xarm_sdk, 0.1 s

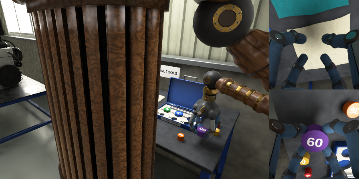R 420 -144 70, 0 0 -100, 66 75 0, 53, tips 0 -35 178, 37 0 178, 0 38 178, -36 1 178. L 560 420 158, 0 0 -100, -58 82 0, 53, tips 0 36 179, 36 0 179, 0 -36 179, -36 0 179. Base. Camera -367 -381 579, 69 64 -36, 68 -73 1
right.set_servo_cartesian([419.6, -144.0, 70.1, -179.9, -0.1, 138.5])
right.set_gripper_position(231)
right.move_thumb(0.0, -35.0, 178.1)
right.move_index(37.1, 0.5, 178.4)
right.move_middle(-0.4, 37.6, 178.0)
right.move_ring(-35.5, 0.7, 178.2)
left.set_servo_cartesian([559.9, 420.2, 157.6, -179.9, 0.0, -144.7])
left.set_gripper_position(229)
left.move_thumb(0.0, 36.3, 178.9)
left.move_index(36.1, 0.0, 178.7)
left.move_middle(-0.2, -35.9, 178.6)
left.move_ring(-35.8, -0.2, 179.2)
base.move(0.0, 0.0, 0.0)

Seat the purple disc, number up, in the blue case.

right.set_servo_cartesian([453.3, -116.7, 70.9, -179.9, 0.0, 138.5])
right.set_gripper_position(165)
right.move_thumb(0.0, -10.2, 165.3)
right.move_index(-0.7, 0.0, 157.8)
right.move_middle(0.5, 2.1, 158.4)
right.move_ring(0.4, -0.3, 158.2)
left.set_servo_cartesian([559.8, 420.2, 157.6, -179.9, 0.0, -144.7])
left.set_gripper_position(227)
left.move_thumb(0.0, 36.0, 178.8)
left.move_index(36.6, -0.4, 178.5)
left.move_middle(-0.3, -35.7, 178.5)
left.move_ring(-36.5, -0.6, 179.2)
base.move(0.1, 0.0, 0.0)
